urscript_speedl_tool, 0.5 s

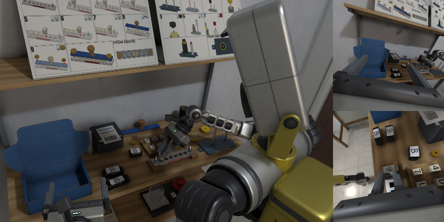R 48 703 815, -56 77 -31, -49 0 87, 23. L -173 512 447, -26 7 96, 97 4 26, 110. Base. Camera 774, 5 52 85, 100 -9 0

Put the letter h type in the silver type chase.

speedl(in_tool([-0.017, 0.001, 0.019, 0.00, 0.00, 0.00]), a=5) # right
rq_move(255) # right
speedl(in_tool([0.000, 0.000, 0.000, 0.00, 0.00, 0.00]), a=5) # left
rq_move(0) # left
set_base([0.000, 0.000, 0.000])
